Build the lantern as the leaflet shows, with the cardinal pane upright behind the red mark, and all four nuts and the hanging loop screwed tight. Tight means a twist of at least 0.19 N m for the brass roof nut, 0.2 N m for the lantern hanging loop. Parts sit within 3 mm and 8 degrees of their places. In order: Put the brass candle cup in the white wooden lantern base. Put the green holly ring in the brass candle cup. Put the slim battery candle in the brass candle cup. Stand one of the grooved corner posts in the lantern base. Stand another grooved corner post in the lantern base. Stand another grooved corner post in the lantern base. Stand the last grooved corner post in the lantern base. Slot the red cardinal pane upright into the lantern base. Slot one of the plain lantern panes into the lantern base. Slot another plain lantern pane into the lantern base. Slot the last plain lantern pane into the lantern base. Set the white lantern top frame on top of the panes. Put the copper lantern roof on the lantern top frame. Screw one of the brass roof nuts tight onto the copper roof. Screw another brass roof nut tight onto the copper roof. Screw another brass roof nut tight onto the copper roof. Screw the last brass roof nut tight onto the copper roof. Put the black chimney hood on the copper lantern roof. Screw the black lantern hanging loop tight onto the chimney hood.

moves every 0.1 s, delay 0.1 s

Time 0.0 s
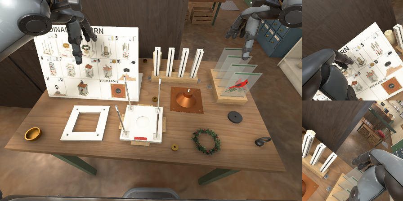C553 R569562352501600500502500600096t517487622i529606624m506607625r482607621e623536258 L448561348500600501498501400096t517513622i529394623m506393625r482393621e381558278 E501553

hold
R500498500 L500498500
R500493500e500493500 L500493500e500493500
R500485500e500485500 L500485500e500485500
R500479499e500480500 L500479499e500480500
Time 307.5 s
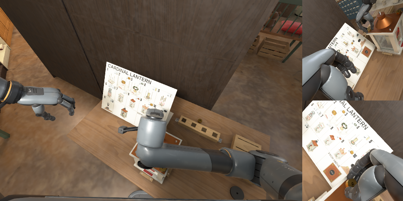C553 R500635318500600500525500597016t516529623i525560624m506563624r486542556e578612271 L418608317499600500412499452044t517484623i526423625m506423625r487460566e375530230 E501553

R501501500
hold
hold
R501500500499497500500t502508498i500497499m500497499
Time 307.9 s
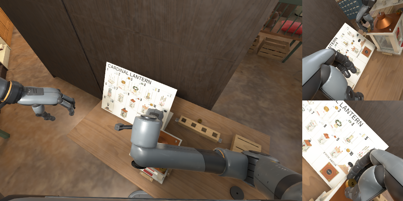C553 R500635318501600500528500596016t516529623i525560624m506562624r486542556e576612271 L418608317499600500412499452044t517484623i526423625m506423625r487460566e375530230 E501553

R501498500499493500500t500501500i500500501m500500501
R501496499500480500500t500499500i500501500m500501500
R501493499500466500500t499498500i500501500m500502500
R501494499500457500500t499498500i500502499m500502499e545471505
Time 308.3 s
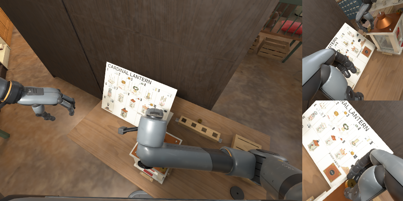C553 R500633318501600500491501600020t516527623i525562625m506564625r486542556e585608272 L418608317499600500412500452044t517484623i526423625m506423625r487460566e375530230 E501553

R501496499500451501500t500498500i500502500m500503500e547464504
R501498499500449501500t500496500i501509499m500505500r500499504e544460504
R501499499500448501500t501497500i501508500r500498506
R500499499499448501500i501506500r500497507
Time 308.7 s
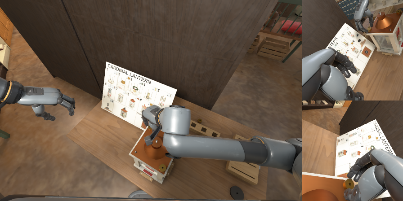C553 R500633318502600500431501573029t516524623i526569624m506569625r487541560e602591275 L418608317499600500412499452044t517484623i526423625m506423625r487460566e375530230 E501553

R500498500499449501500t501500500i500501500r500499506
R500499501499450501500m500501500r500500504
R500499501499451501500r500501503
R500499501500450501500
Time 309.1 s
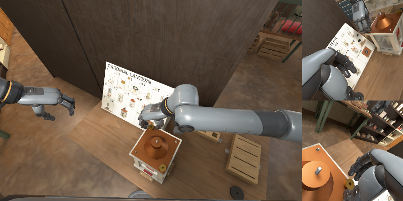C553 R500633318501600501400501497030t517523623i526570624m506570625r487540566e605572286 L418608317499600500412499452044t517484623i526423625m506423625r487460566e375530230 E501553

R500499500500449501500r500500501e477488527
R499498499499448500500
R499498499499448500500
R499498500499448500500
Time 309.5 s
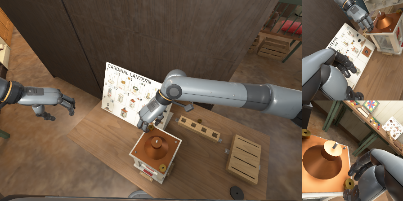C553 R500632318500600502423501436030t517523623i526570624m506570625r487540567e594570297 L418608317499600500412499452044t517484623i526423625m506423625r487460566e375530230 E501553

R500499500499448500500
R500500499499448499500
R499500499500449499500e458495519
R499499499500455499500
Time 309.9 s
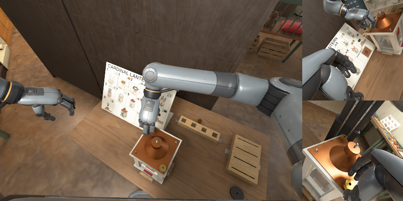C553 R500632318499600501489500401030t517524623i526570624m506570625r487540567e577570306 L418608317499600500412499452044t517484623i526423625m506423625r487460566e375530230 E501553

R500499499500464499500
R500500500500478499500
R500500500
hold
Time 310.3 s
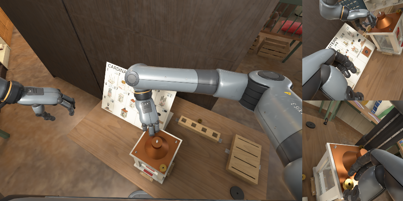C553 R500632318499600500524500403030t517524623i526570624m506570625r487540567e569568308 L418608317499600500412499452044t517484623i526423625m506423625r487460566e375530230 E501553

hold
R501504499499500500500t500502500i500499500m500498500
R501507499t500505500i500496500m500495500
R501506500m500495500
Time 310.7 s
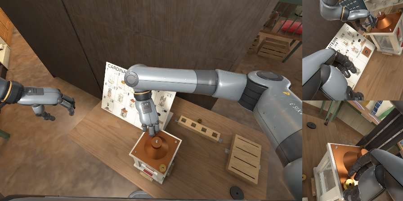C553 R500634318499600499524499403027t517525623i526569624m506568625r487540567e569569308 L418608317499600500412499452044t517484623i526423625m506423625r487460566e375530230 E501553

R500503500500501500500t500504500i500496500m500495500
R500502500500503500500t500499500i500496500m500495500
R501501499500505500500i500496500m500495500
R501500499500510500500i500496500m500497500
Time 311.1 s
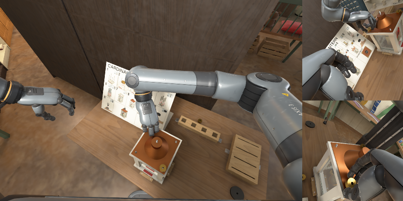C553 R500635318499600499520499402021t516526624i525564625m506563625r487540567e570570308 L418608317499600500412499452044t517484623i526423625m506423625r487460566e375530230 E501553

R500500500500519500500i500495500m500500499
R500500500500534500500i500495500e525501492
R500500500500546500500t501504499i500499499m500497499
R501500500500552500500t501510498i500497498m500494498r500500498
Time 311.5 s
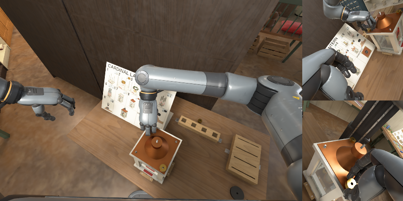C553 R500635317500600500473500404019t517526623i525561625m506563624r487540567e580571304 L418608317499600500412500452044t517484623i526423625m506423625r487460566e375530230 E501553

R500500501501554501500t502516496i500495497m500491497r500500497e545501477
R500500501501554501500i499493498m500491497
R500500500500554501500m500490497r500500497
R500501501500552500500t501512497r500500497
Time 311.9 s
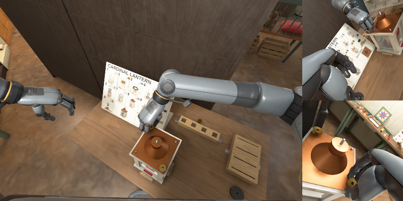C553 R500635318501600500408501461016t517530623i525561624m506562625r487540563e597571294 L418608317499600500412500452044t517484623i526423625m506423625r487460566e375530230 E501553

R500501501500550500500
R501501501501549501500m500491496r500500497
R500501501501548501500
R500501501500550501500
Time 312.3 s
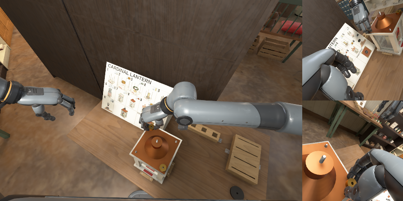C553 R500635318501600500403501524015t517529623i525561624m506561625r487540560e606576283 L418608317499600500412500452044t517484623i526423625m506423625r487460566e375530230 E501553

R500501501501552500500r500501497
R500501501501554500500
R501501501501555500500
R501501501501554499500
